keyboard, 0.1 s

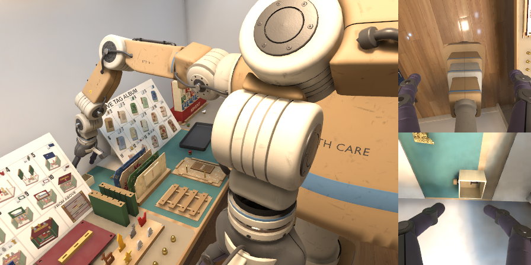R -469 596 826, -38 91 19, -46 0 -89, 57, tips 0 -37 146, 0 36 147. L 48 343 179, 0 100 0, -80 0 60, 126, tips 0 75 146, 0 -74 147. Base. Camera 679, -2 49 87, 100 5 0

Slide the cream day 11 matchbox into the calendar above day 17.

R> a1 f1
